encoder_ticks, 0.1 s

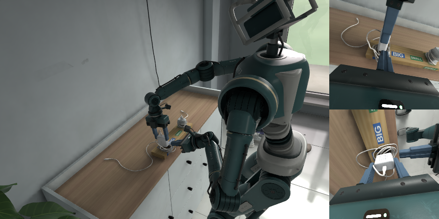R joints 81 -17 -106 43 103 -79 -32, 463 127 97, -16 2 -99, -99 -1 16, 53. L joints -3 30 -53 122 -45 -65 -109, 399 119 74, 91 1 -41, 1 -100 0, 0. Torso joints 401. Base. Camera -104 895 809, 49 -71 -50, -84 -53 -8
2974,1853,847,2534,3217,1148,1682,53,2018,2395,1443,3437,1538,1310,810,0,401,0,0,2048

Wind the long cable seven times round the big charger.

2970,1852,846,2531,3215,1151,1680,44,2018,2395,1443,3437,1538,1310,810,0,401,0,0,2048
